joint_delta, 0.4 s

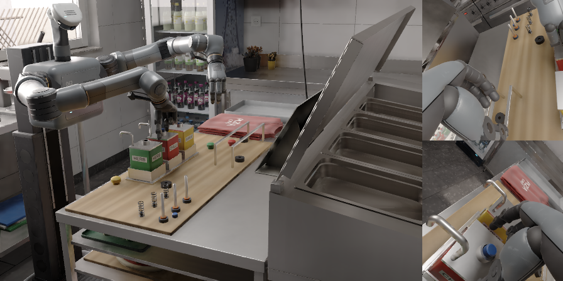R joints 74 57 -59 108 112 -67 -36, 514 -20 148, 2 0 -100, -15 99 -1, 59, tips 16 -5 123, 28 97 125, 6 44 75, -13 40 66. L joints 86 74 -67 97 112 -63 -14, 624 174 240, -2 0 -100, -57 82 1, 36, tips 17 -21 124, 26 -73 124, 6 -73 124, -13 -40 67. Torso joints 631. Base. Camera 1389 -1451 649, -41 86 -31, 90 43 -2

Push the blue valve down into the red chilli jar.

R504502505501505495504501t500499500i499500500m500500500r500500500 L498501499502499503500501t500500500i500500500m500500500r500500500 T503
